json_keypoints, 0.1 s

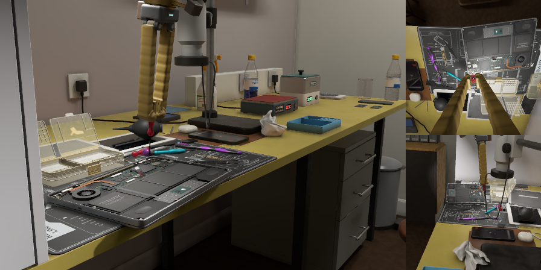R 867 -145 130, 14 -1 -99, -4 100 -2, 12. Camera 305 569 274, 51 -84 -22, -86 -52 0
{"arm": {"points": [849.8, -143.7, 248.3, 867.2, -161.2, 129.8, 866.1, -129.4, 129.2]}}

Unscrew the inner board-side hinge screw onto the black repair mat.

{"arm": {"points": [851.0, -144.2, 241.8, 868.2, -155.8, 123.2, 867.5, -135.7, 122.9]}}
